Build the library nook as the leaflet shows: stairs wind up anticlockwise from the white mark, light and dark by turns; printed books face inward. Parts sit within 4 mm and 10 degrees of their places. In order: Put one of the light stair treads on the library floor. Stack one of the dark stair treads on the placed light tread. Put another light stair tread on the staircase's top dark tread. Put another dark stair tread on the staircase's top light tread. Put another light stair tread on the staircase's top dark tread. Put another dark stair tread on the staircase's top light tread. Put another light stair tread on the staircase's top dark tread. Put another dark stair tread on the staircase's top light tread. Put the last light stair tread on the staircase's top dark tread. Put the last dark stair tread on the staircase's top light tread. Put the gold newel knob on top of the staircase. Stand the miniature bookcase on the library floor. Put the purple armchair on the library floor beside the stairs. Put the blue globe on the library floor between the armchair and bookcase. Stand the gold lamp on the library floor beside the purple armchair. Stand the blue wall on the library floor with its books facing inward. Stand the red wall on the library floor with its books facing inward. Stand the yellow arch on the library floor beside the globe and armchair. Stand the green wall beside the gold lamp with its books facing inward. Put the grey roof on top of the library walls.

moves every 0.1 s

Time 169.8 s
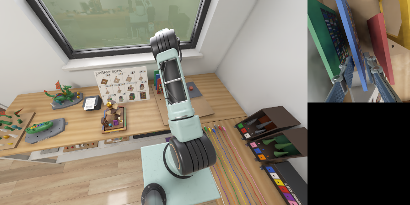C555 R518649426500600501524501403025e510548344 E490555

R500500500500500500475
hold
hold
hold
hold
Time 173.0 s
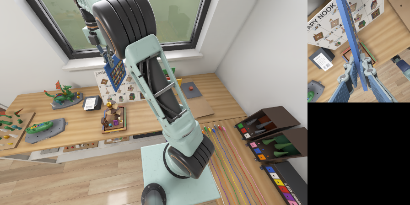C555 R434590379500600500598500482007e486521308 E490555

R452510468500483500500
R453513466500484501500
R456516464500486501500
R458520462500487500500
R461526461500490500500
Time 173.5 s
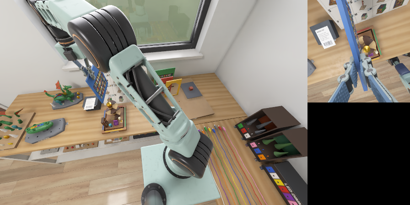C555 R409598360500600500599500511007e476525303 E490555

R464532459500493501500
R470537458
R477542459
R488548461500500500500
R499552467e492501484
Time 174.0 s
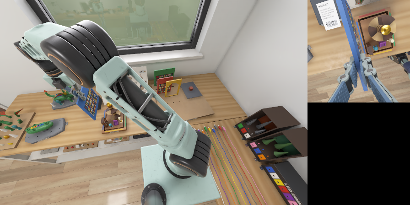C555 R395620338500600500599500517007e468528295 E490555

R511550476
R518546485
R519533494
R515521498
R508509500
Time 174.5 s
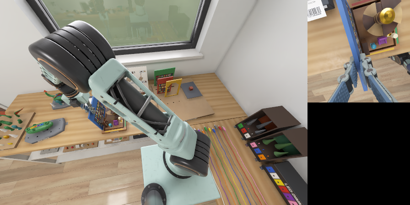C555 R402641331499600500599501517007e468527292 E490555

hold
hold
R500500500
hold
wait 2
R501500501
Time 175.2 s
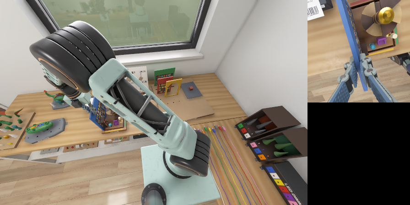C555 R403642331500600500599500517007e467527292 E490555

R501502502
R501506502
R500510501
R500512500
R501512500
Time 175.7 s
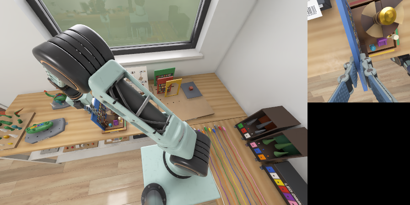C555 R403646332500600500599500517007e466529293 E490555

R501507500
hold
hold
R500501500500500500510
hold
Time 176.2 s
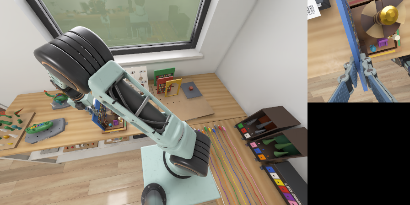C555 R403648332500600500599500517008e466529294 E490555

hold
hold
hold
R500500500500500500493
hold
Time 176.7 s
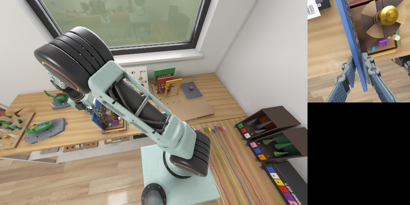C555 R403648331500600500599500517015e466529294 E490555

hold
hold
hold
hold
hold
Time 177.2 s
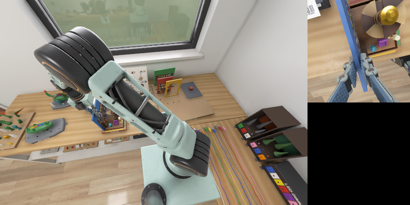C555 R403648331500600500599500517011e466529294 E490555

hold
hold
R500494500
R500486500
R500479500
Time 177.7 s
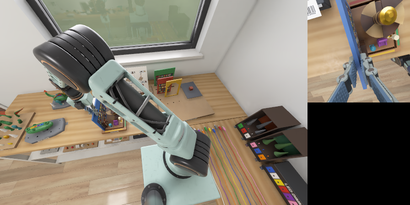C555 R403646331500600500599500517011e467528293 E490555

R500475500
R499473500
R501472501
R509466506500496500500
R518461513500492500500
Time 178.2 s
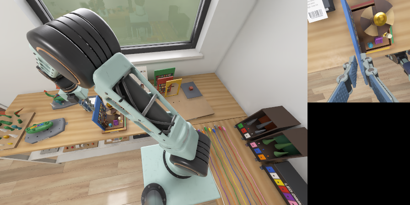C555 R405630333499600500598501519011e473522291 E490555

R531465521500489500500
R541474527499487499500
R547482531499485499500
R548488532500484500500
R548492532500483500500
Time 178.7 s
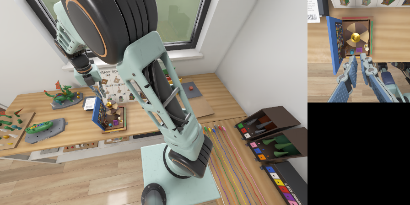C555 R426617347499600500590501543011e488512294 E490555

R547495531500483499503
R546497531500482499500
R545498531500481499503
R546500531500481500500
R545502531500481500500
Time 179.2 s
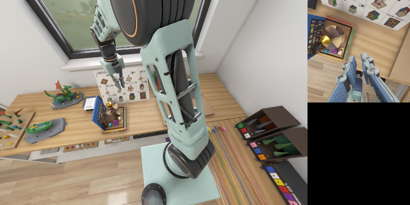C555 R451615364499600500571501571014e500510300 E490555

R545503531500480499500
R545504530500480499505
R545505530500480500500
R546505531500480500500
R544506530500480500500e511506517
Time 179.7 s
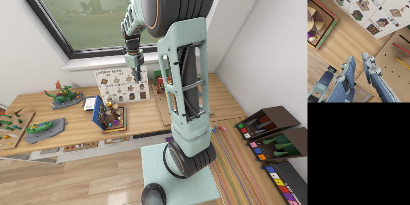C555 R476617381499600499540501592019e509511308 E490555

R545508530500480499504
R545509531500481499500
R546510531500482500500
R546512531500482500500
R546513531501483500500
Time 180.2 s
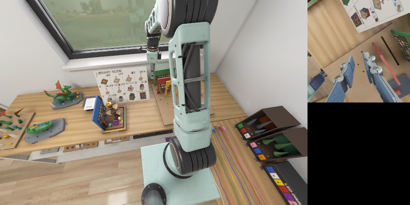C555 R501623397500600498505502600023e517517320 E490555

R547516531501484500500
R546519531501485500500
R542523528501487499500
R537525524501489499500
R524522516500492500500
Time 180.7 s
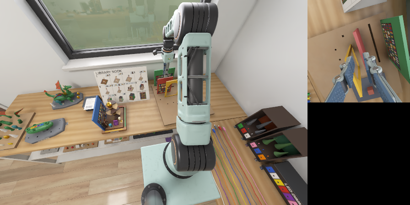C555 R524634413501600498479502598023e528529333 E490555

R513518508500496500500
R504511503
hold
hold
hold
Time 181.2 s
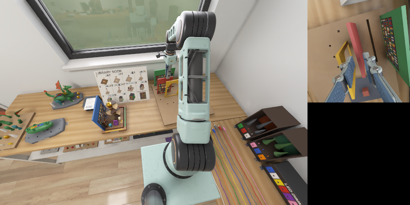C555 R528639415501600498476502597023e530533336 E490555

hold
R500507499501499500500
R500514499502499501500
R500518499
R500518500
